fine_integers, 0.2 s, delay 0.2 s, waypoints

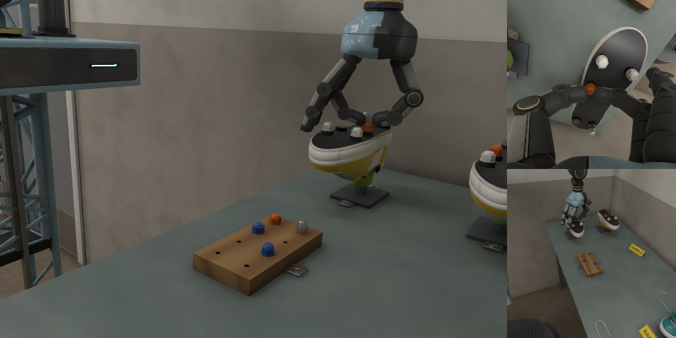R 594 342 955, 0 0 -100, -96 -28 0, 9, tips 0 -18 158, 30 94 177, 0 14 160, -30 95 176. Camera 819 -349 1083, -52 80 -30, 83 55 6
59356,34241,95536,-25123,18817,31,892,0,-1802,15817,3034,9444,17658,0,1420,15996,-3034,9471,17647

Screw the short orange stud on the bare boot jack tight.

59311,34259,95719,-30153,8725,-25,1510,0,-2010,15815,3034,11703,16301,0,1799,15996,-3034,11632,16390
